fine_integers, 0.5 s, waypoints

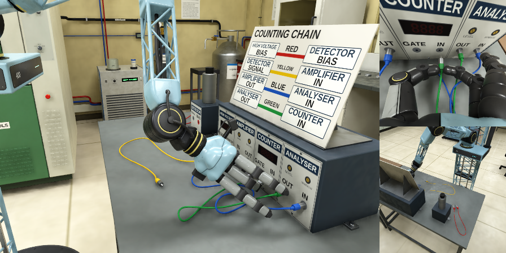R 755 -377 53, 79 -14 -59, -7 -99 14, 5, tips 0 -18 159, 30 94 176, 0 10 161, -30 95 176. Camera 442 -917 418, 24 91 -33, 97 -26 0
75541,-37693,5342,26694,-22,13273,539,0,-1819,15882,3034,9425,17612,0,1050,16089,-3034,9520,17585

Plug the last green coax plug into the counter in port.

76237,-37538,5423,26670,81,13332,0,0,-933,15373,3034,9460,17572,0,-161,15395,-3034,9558,17569
